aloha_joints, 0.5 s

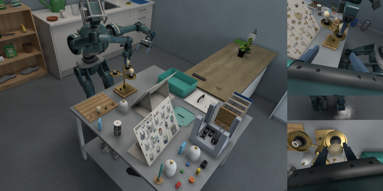R joints 120 0 -109 87 123 -76 66, 400 70 265, -1 -1 -100, -20 98 -1, 49. L joints 67 87 -59 111 -41 68 -62, 394 263 309, 14 -81 -57, -99 -17 0, 99. Torso joints 367. Base. Camera 1527 -1063 1193, -48 61 -63, 74 67 8
[1.172, 1.510, -1.038, 1.944, -0.718, 1.179, -1.085, 0.90, 2.092, -0.004, -1.907, 1.513, 2.143, -1.325, 1.144, 0.45, 0.367, 0.000, 0.000, 0.000]

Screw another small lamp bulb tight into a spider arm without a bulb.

[1.171, 1.510, -1.038, 1.945, -0.717, 1.179, -1.086, 0.90, 1.973, 0.028, -1.767, 1.514, 1.996, -1.439, 0.062, 0.45, 0.367, 0.000, 0.000, 0.000]
